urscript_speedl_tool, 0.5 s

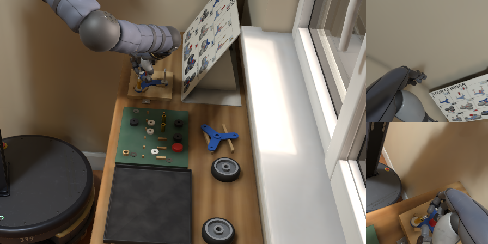R -54 988 1435, -2 100 2, -56 -3 83, 13, tips 17 27 106, 18 66 108, 7 44 74, -10 41 65, -22 39 59. L 102 501 1656, 0 100 0, -97 0 -24, 96, tips 15 12 123, 21 -106 124, 4 -106 125, -13 -107 122, -28 -104 102. Camera 1815, 5 63 78, 100 -8 0

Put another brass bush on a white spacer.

speedl(in_tool([0.008, -0.105, -0.013, 0.02, -0.01, 0.00]), a=5) # right
rq_move(220) # right
set_thumb([0.000, 0.000, 0.000]) # right
set_index([0.000, 0.000, 0.000]) # right
set_middle([0.000, 0.000, 0.000]) # right
set_ring([0.000, -0.002, 0.001]) # right
set_little([0.000, 0.000, 0.000]) # right
speedl(in_tool([0.000, 0.000, 0.000, 0.00, 0.00, 0.00]), a=5) # left
rq_move(0) # left
set_thumb([0.000, 0.000, 0.000]) # left
set_index([0.000, 0.000, 0.000]) # left
set_middle([0.000, 0.000, 0.000]) # left
set_ring([0.000, 0.000, 0.000]) # left
set_little([0.000, 0.000, 0.000]) # left
